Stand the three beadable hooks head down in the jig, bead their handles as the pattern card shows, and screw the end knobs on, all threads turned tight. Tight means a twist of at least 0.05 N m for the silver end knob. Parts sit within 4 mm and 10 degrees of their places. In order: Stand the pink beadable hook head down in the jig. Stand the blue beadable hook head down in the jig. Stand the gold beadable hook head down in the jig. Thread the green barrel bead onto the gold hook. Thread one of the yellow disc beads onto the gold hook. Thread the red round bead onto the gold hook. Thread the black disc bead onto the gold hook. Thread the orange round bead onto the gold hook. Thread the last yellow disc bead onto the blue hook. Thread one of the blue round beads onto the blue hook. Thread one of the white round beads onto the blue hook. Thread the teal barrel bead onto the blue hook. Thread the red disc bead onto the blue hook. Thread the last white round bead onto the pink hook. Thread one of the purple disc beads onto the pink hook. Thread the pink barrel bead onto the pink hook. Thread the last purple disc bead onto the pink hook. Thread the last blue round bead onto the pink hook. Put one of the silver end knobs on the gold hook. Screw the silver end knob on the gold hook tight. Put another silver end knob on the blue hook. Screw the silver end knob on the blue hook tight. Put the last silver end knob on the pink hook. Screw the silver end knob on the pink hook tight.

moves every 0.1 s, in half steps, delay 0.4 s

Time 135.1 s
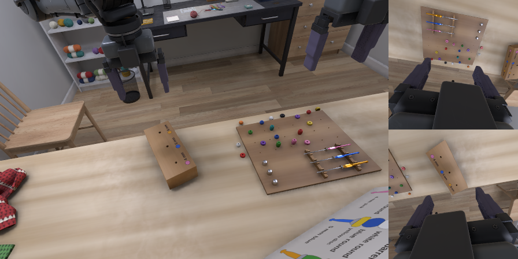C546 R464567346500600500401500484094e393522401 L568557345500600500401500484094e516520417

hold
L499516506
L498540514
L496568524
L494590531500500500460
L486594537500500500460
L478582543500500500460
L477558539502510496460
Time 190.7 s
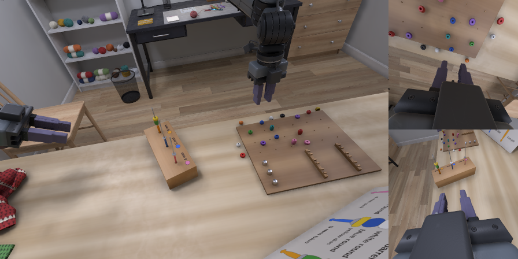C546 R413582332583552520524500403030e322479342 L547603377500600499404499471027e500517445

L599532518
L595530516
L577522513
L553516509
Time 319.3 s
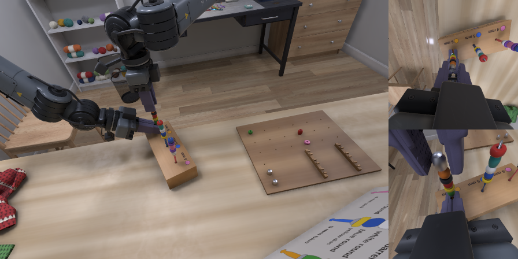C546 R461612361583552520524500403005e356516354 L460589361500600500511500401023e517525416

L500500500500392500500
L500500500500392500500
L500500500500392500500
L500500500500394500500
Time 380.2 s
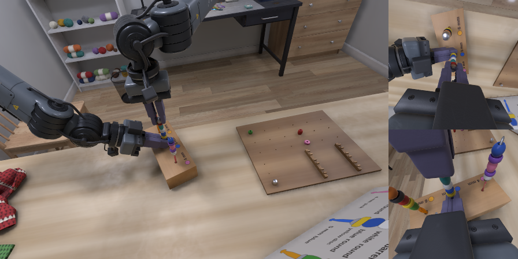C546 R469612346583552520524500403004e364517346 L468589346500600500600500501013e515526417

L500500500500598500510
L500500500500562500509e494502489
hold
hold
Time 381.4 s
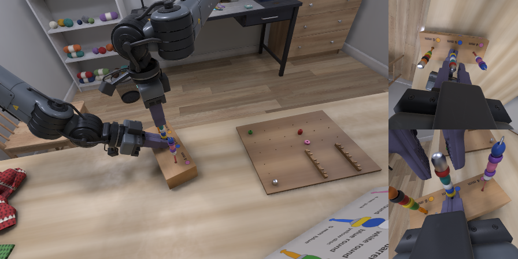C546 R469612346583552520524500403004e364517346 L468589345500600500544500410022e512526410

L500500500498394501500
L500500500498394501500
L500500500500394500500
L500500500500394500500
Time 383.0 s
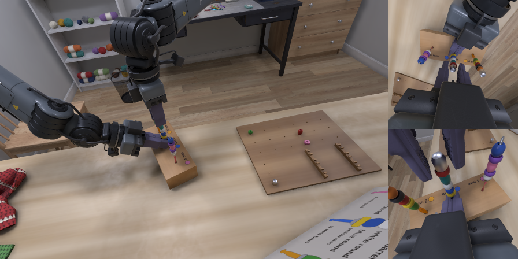C546 R469612346583552520524500403004e364517346 L468589346500600500445500584022e518525420

L500500500500394500500
L500500500500394500500
L501500502500394500500
L500500500501394502500
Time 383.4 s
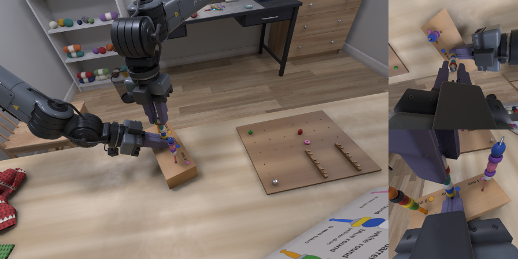C546 R469612346583552520524500403004e364517346 L468590346500600500401500516022e518525418

L500500500501402502500
L498500501502440499500
L500500500502480499500
hold
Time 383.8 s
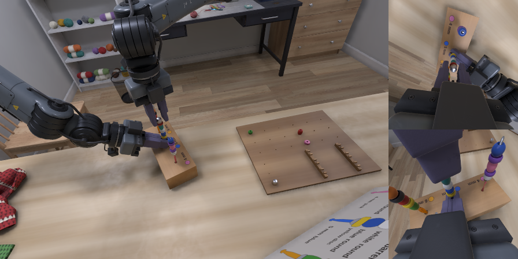C546 R469612346583552520524500403004e364517346 L468589346500600499421499439022e515526414

L500500500500500500478
hold
hold
hold
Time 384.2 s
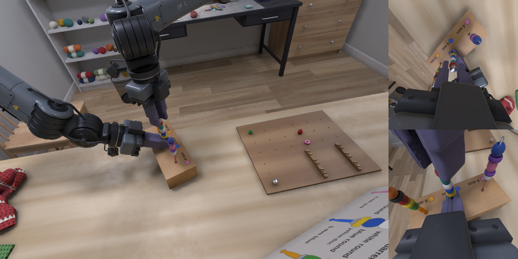C546 R469612346583552520524500403004e364517346 L468589346500600500449500414022e512526412

hold
hold
hold
hold
L500500500500546500500
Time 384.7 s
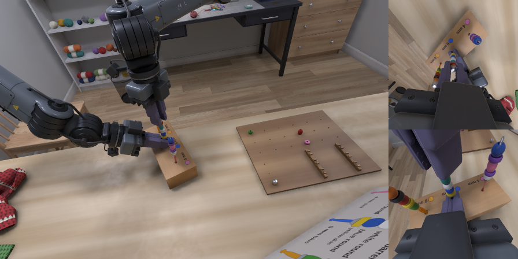C546 R469612346583552520524500403004e364517346 L468589346500600500449500414014e512526412

L500500500500592500500
L500500500499606498500
L500500500499608498500
L500500500500608500500
L500500500500606500500
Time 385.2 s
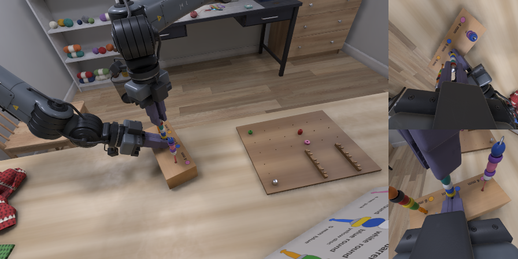C546 R469612346583552520524500403004e364517346 L468589345500600500430500429013e513526412

L500500500500606500500
L500500500500606500500
L500500500498606501500
L500500500498606501500
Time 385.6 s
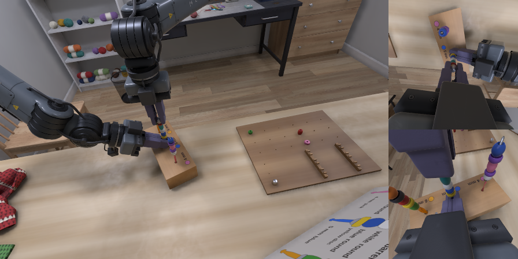C546 R469612346583552520524500403004e364517346 L468589345500600500400500504013e517526416

L501500502499608498500
L500500500499608498500
L500500500500606500500
L500500500500606500500
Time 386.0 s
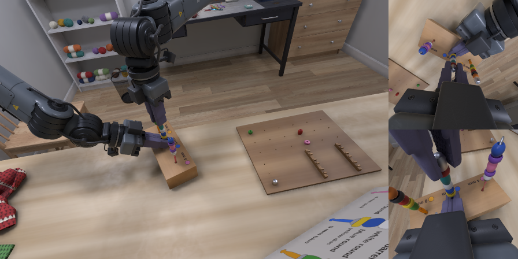C546 R469612346583552520524500403004e364517346 L468589346500600500435500576013e518525419

L500500500499608498500
L500500500499608498500
L500500500500606500500
L500500500500606500500
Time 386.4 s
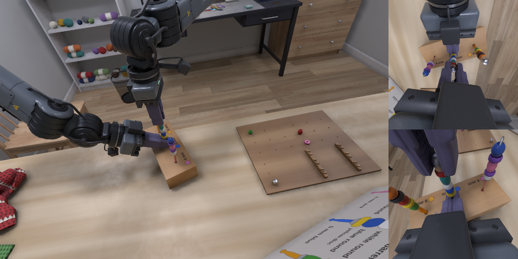C546 R469612346583552520524500403004e364517346 L468589346500600500511500599013e518525420

L500500500500608500500
L502500499500608500500
L500500500500606500500e493502488
L500500500500608500500
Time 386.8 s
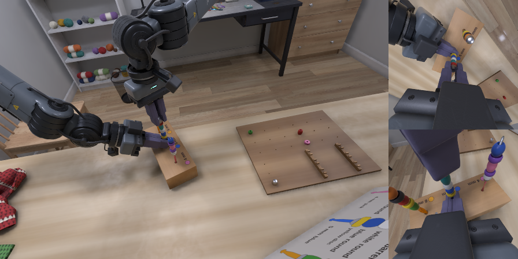C546 R469612346583552520524500403004e364517346 L468590346500600500581500559013e517525419

L500500500500608500500
L500500500500608500500
L500500500500608500500
L500500500500600500500e492502481
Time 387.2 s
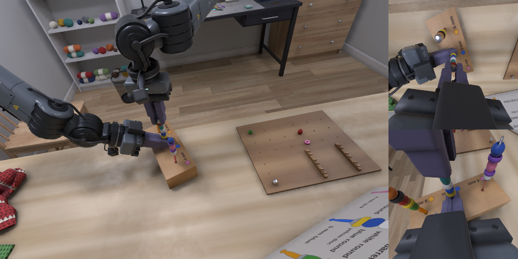C546 R469612346583552520523500403004e364517346 L468589346500600500598500481013e515526417

L500500500500562500500
hold
hold
hold
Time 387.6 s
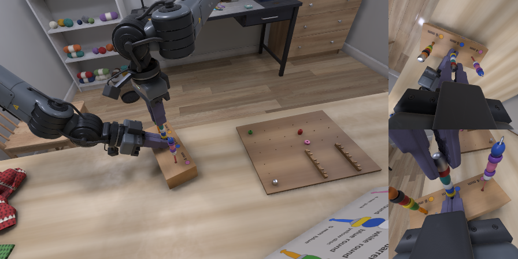C546 R469612346583552520523500403004e364517346 L468589346500600500553500415013e513526411

hold
L500500500500500500514
hold
hold
hold
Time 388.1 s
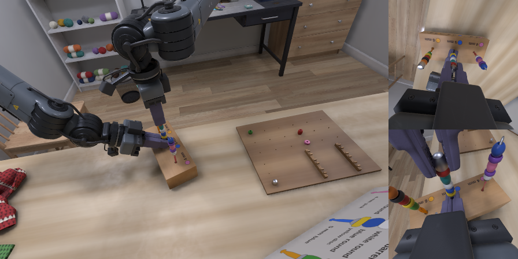C546 R469612346583552520524500403005e364517346 L468589346500600500537500407013e512526410

hold
hold
L500500500500478500500
L500500500500436500500
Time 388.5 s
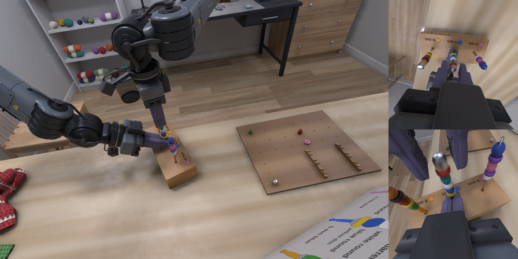C546 R469612346583552520524500403004e364517346 L468589346500600500537500407027e512526410

L498500501500408500500
L500500500500402500500
L500500500500400500500
L500500500500400500500
L500500500500400500500
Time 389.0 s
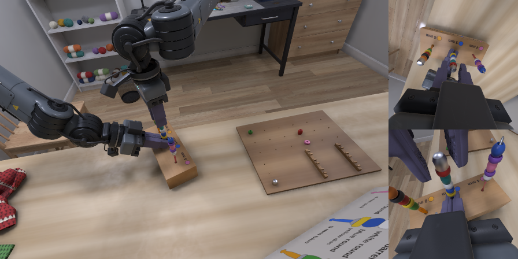C546 R469612346583552520524500403004e364517346 L468590346500600500557500418027e513526412

L501500502500402500500
L501500502500402500500
L500500500500400500500
L499500498500400500500
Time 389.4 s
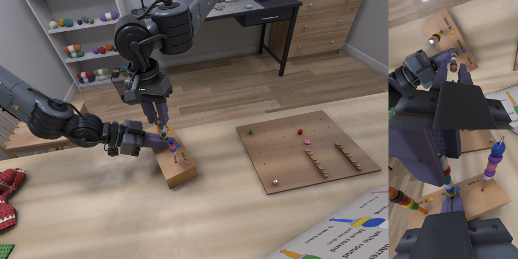C546 R469612346583552520524500403004e364517346 L468590346500600500598500481027e514526416

L500500500500400500500
L501500502499400498500
L500500500500402500500
L500500500500402500500
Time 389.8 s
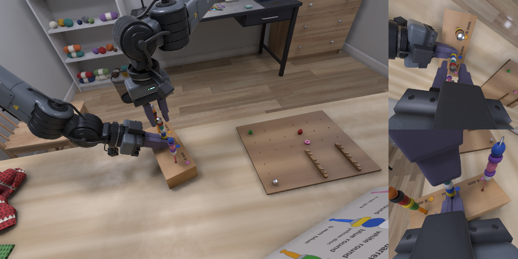C546 R469612346583552520524500403004e364517346 L468590346500600500584500555027e516525419

L500500500500400500500
L500500500500400500500
L500500500500402500500
L500500500500402500500
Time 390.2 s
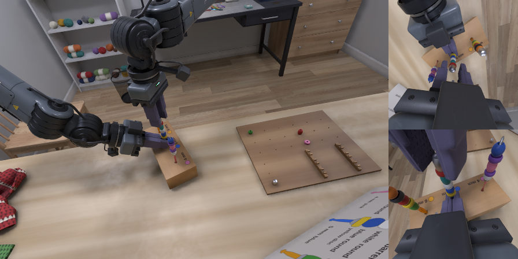C546 R469612346583552520524500403004e364517346 L468590346500600500522500598027e518525420

L500500500500400500500
L500500500500422500500
L500500500500464500500
hold
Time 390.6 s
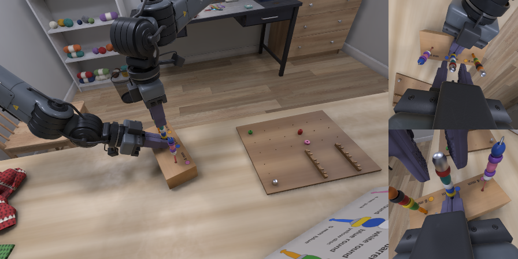C546 R469612346583552520524500403004e364517346 L468590346500600500448500585027e518525420

hold
R500500500500500500525 L501474502500500500500e513500484
L509448498500494500500e528500478
L540452483500480500500
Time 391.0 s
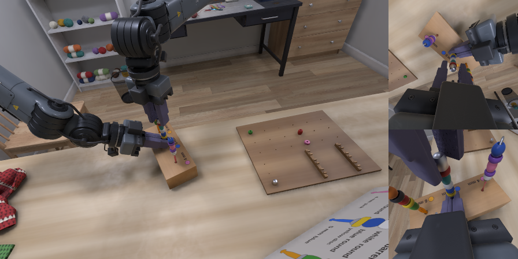C546 R469612346583552520524500403004e364517346 L468590346500600500411500545027e518525419

R498498501 L576470470502468499500
R488490497 L594492464502464499500
R473482488 L597512461500464500500
R470478472 L595532462500462500500
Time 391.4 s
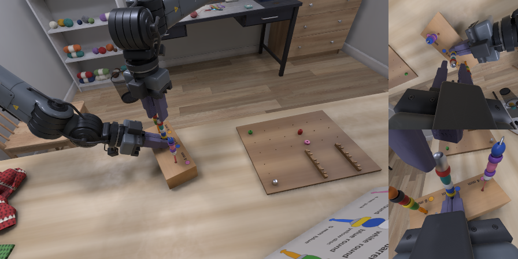C546 R469612346583552520524500403007e364517346 L469584345500600499410500543027e521525417

R480478455 L594546464500462500500
R505484439500500500500 L591554463499462498500
R524494437 L588560466500462497500
R529498449 L589562467500462497500
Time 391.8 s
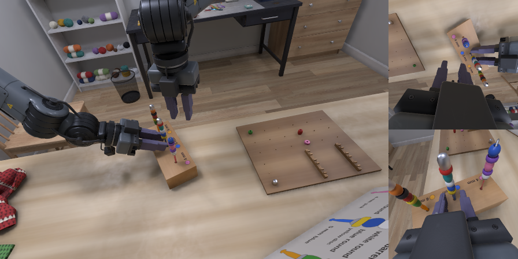C546 R466610345583552520524500403029e360516346 L488581338500600500402500519027e521525419

R518500465 L588562466499462498500
R508500484 L585562468499464498500
L586560467499464498500
L586560467499462498500
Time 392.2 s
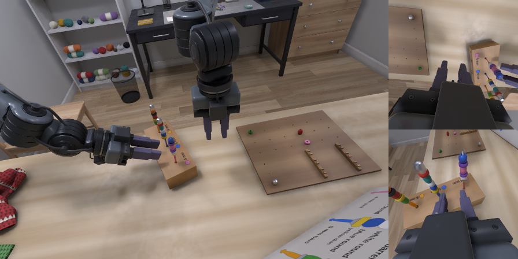C546 R466606333583552520524500403029e361514340 L508593330500600500401500489027e508526417

L581558466499464498500
L564546472500474500500
L545532480500482500500
L523518490
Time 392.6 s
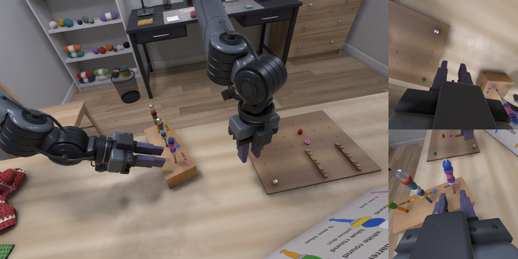C546 R469606328583552520524500403029e364514338 L527606323500600500408500461027e501526403

L506506498499498498500
L500500500
hold
hold
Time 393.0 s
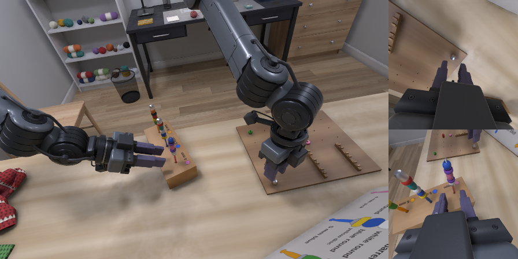C546 R469606328583552520524500403029e364514338 L542617318499600501418500442027e504524388

hold
R510508503 L499516498
R521514504 L499532496
R529516505 L502536496
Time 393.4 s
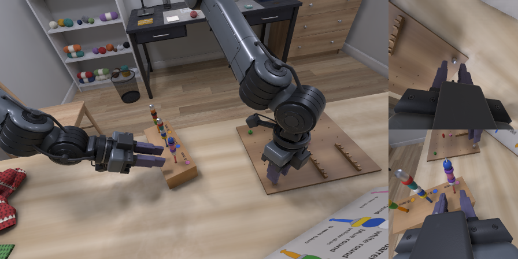C546 R469606328583552520524500403029e364514338 L543617317500600500419500442027e504523387

R528518506 L502530499
R525516506 L500518500
R521512504
R511506501
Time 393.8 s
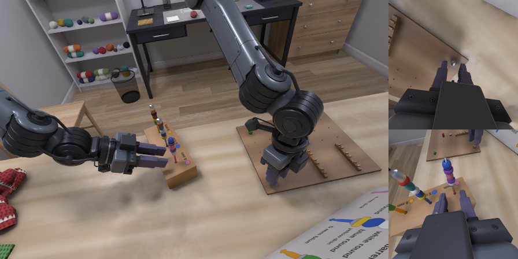C546 R471608329583552520524500403029e367515338 L542621317500600500419500442027e505523385

R504502502
hold
R500500500500500500470 L500500500500500500474
R500500500 L500500500
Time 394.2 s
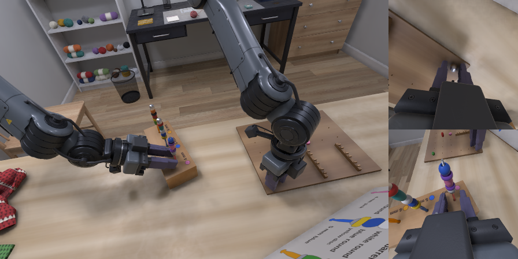C546 R477611330583552520524500403029e373517338 L543625316500600500419500442027e506522383

hold
hold
hold
hold
hold
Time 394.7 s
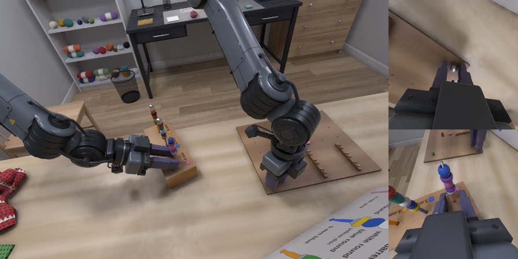C546 R477612330583552520524500403029e374518338 L543625317500600500419500442027e506522383

hold
hold
hold
L500476500500496500500
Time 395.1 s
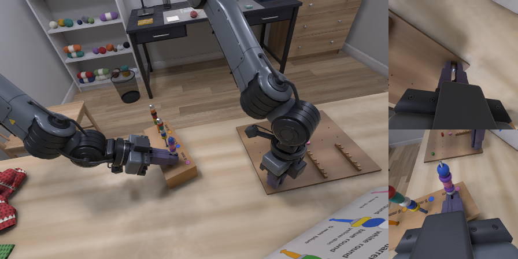C546 R477612330583552520524500403003e374518338 L543625317500600500419500442013e506522383

L498448501500492500500
L490432503500480500500
L478424505500470500500
L462426507501464502500
L447434511501462502500
L434444514503464500500
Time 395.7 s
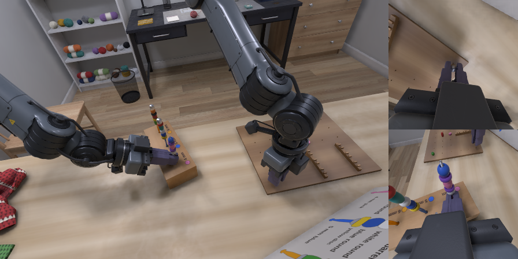C546 R477612330583552520524500403003e374518338 L543620317500600500421500439013e504523386

L428452516503464500500
L427454514501462502500
L424454514500462500500
L426454513500464500500e556506519
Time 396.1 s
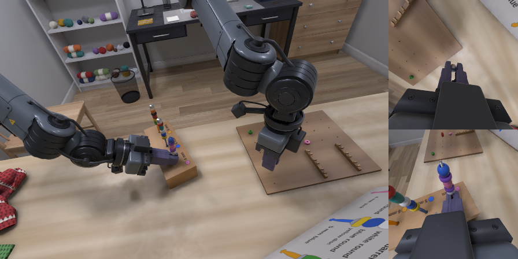C546 R477612330583552520524500403003e374518338 L535604318500600499439499421013e499524393

L426456516501464502500e581504518
R500502500 L425460519501462502500e580500511
L420466518501462502500e562498504
L417476520501464502500e538498500
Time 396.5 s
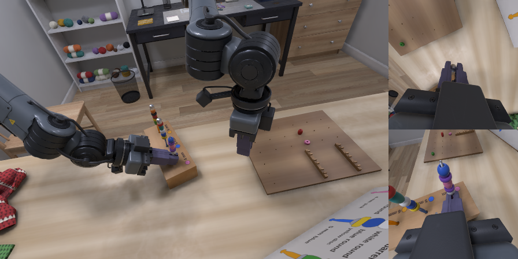C546 R477612330583552520524500403003e374518338 L519593321501600499463500407013e501525399

L417486520501464502500e516500500
L414494520501462502500e494502502
L417500518501464502500e480502498
L429504513498472501500e478502497
